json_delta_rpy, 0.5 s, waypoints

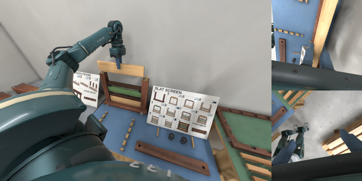R 349 -443 545, 0 0 -100, 0 -100 0, 110. L 446 513 408, -1 -1 -100, 91 41 -1, 16. Base. Head 42 38. Camera 94 58 648, 59 53 -61, 67 -75 0

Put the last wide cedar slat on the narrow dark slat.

{"right": {"position": {"x": -0.1, "y": -0.1, "z": -0.1}}, "left": {"position": {"x": 34.8, "y": 15.7, "z": 4.8}, "rotation": {"roll": 0.3, "pitch": -0.2, "yaw": 0.0}, "grip": 0.00}, "base": {"forward": -0.1, "left": 0.1, "turn_left": 0.0}, "head": {"pan": -0.1, "tilt": 0.0}}
